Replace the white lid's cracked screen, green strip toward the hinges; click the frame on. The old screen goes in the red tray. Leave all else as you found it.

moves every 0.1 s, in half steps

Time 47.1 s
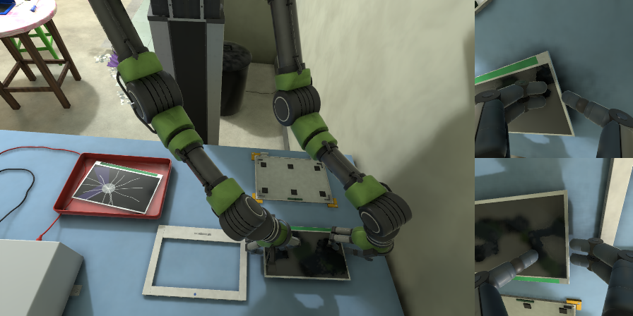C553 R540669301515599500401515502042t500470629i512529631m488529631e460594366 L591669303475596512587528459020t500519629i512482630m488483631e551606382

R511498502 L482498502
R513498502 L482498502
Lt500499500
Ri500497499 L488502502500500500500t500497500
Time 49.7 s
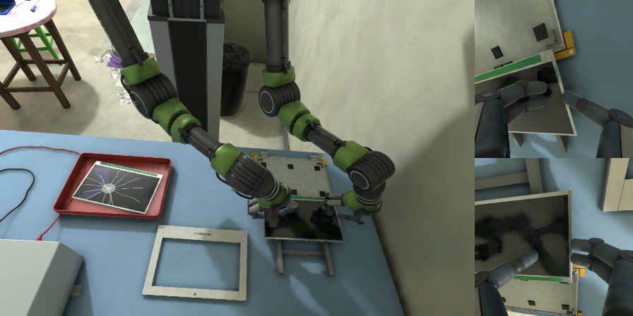C553 R542666328515599499401515502043t500470629i512530631m488530631e452611387 L591666330476596511588526460020t500519630i512482630m488483631e543618404

R512496629 L493502629
R512496629 L493502629
R512496629i500490497 L493500629
R510496623m500490496 L494500625
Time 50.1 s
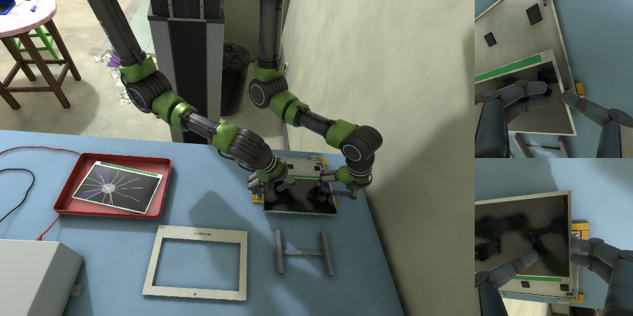C553 R542666349515599499401515502043t500470629i512530630m488530631e445617399 L591666351476596511588526460020t500519630i512482630m488483631e536622419

R511496613 L492504613
R509506583 L490512584
R509514552 L491522554
R507514527 L490520527t500491495
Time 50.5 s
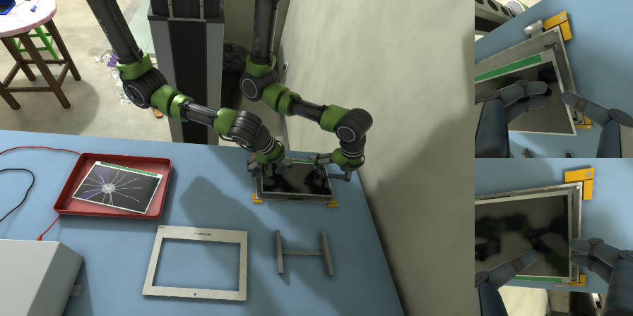C553 R543668364515599499401515502043t500470629i512530630m488529630e441619405 L591667366476596511588526460020t500519630i512482630m488483631e530623427

R508506510
hold
hold
hold
R507496502i500489497 L489508504
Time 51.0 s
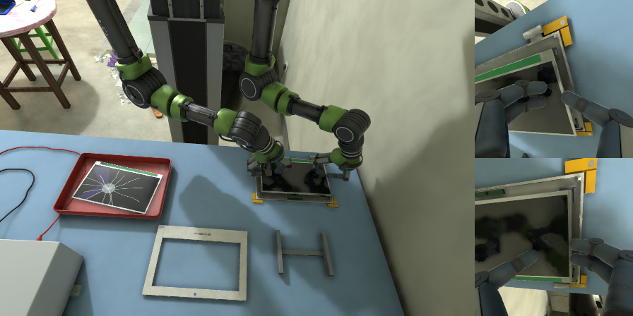C553 R543669365515599500401515502043t500470629i512529630m488529630e441620406 L592668367476596511588527460019t500519629i512482630m488483631e529624428

R507500502 L489516504
R507506502 L489522504t500492496
R507510502 L489522504
R507510502 L488520502
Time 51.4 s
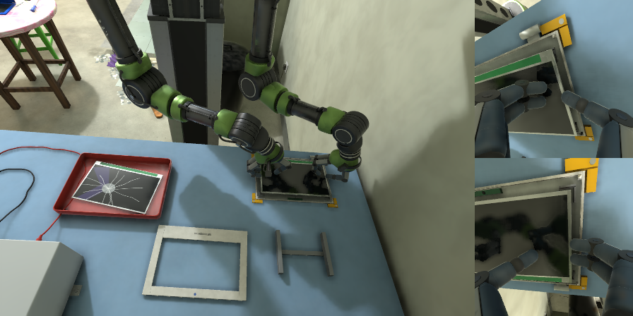C553 R543671365515599500401515502043t500470629i512529630m488529630e441620406 L592671367476596511588527460019t500519629i512482630m488483631e529624428

R506508500 L487518500
R504504499 L485512499
R503502497m500490497 L483510499t500492497
R502500495 L482510498
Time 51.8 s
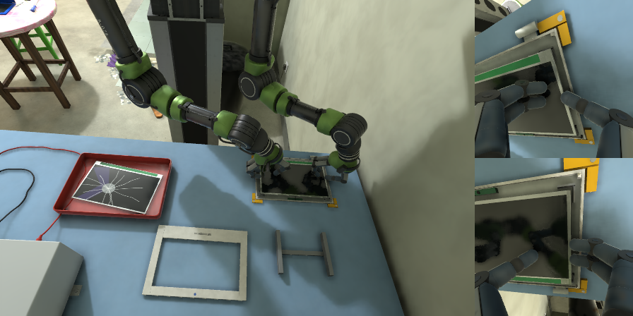C553 R542672365515599500401515502042t500470629i512529630m488529629e440620406 L591672366476596511588526460019t500518628i512482630m488483631e529623428

R502498495 L482506498t500493498
Ri500491497m500491498
hold
hold
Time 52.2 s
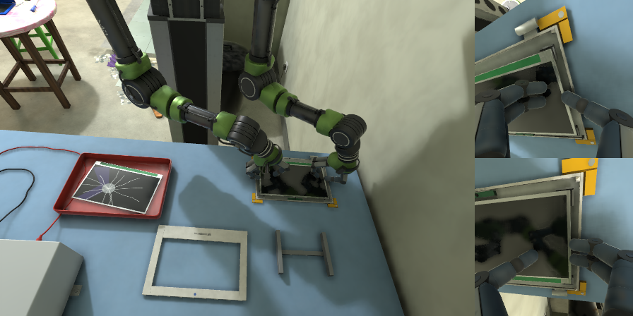C553 R542673364515599500401515502042t500470629i512528630m488528630e440620406 L591673366476596511588526460019t500519629i512482630m488483631e529624428

R503496501i500491498 L490506501t500492498
R501498502 L496506501
R497498503m500492498 L501506502
R495498504 L503506501t500494498
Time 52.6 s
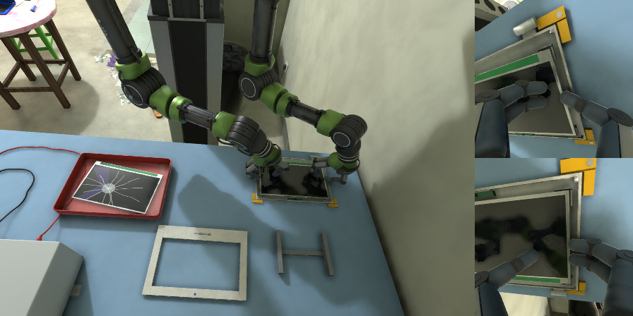C553 R541673364515599500401515502040t500470629i512527630m488527630e440620406 L592673366476596511588527460017t500516629i512482630m488483631e530623428

R493498504i500494498m500494499 L505504502
R493498504 L508504504t500497499
R495498504i500497498m500497499 Lt500499500
Ri500499499m500499500 L503498501t500501501
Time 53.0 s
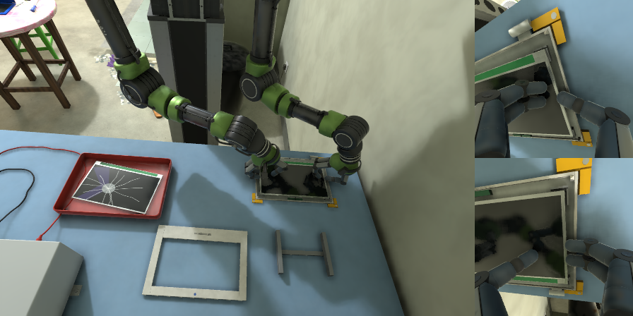C553 R541673364516599500401516502036t500470629i512523629m488523629e439620407 L593674366475596512587527459013t500512627i512482630m488483631e530623427

R494490502i500501500m500501500 L504490501t500503502
R490482501i500503500m500503500 L506482500t500504502
R488470502i500505501m500505501 L508470499t500505502
R490464501i500505502m500505501 L504464501t500504501
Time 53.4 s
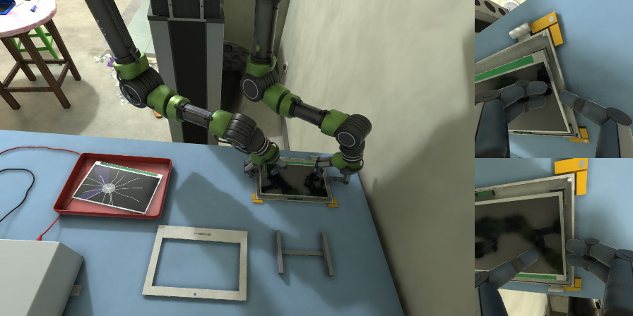C553 R540671365516599500401516502038t500470629i512525629m488525630e438620407 L594672366475596512587527459017t500516629i512482630m488483631e531623427

R492470503i500504502m500504501 L503470501
hold
hold
Ri500501500
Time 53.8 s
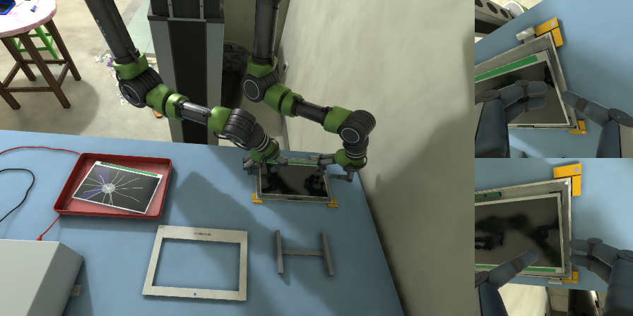C553 R539667365516599500401516502042t500470629i512529631m488528630e437621407 L595668366475596512587527459019t500519630i512482630m488483631e532623426

hold
hold
R498482501t500508500i500495500m500495500 L496482499t500502500i500499500m500498500
R492468496t500510500 L492468494
R472456480t500505500i500495500 L473456477499496496500
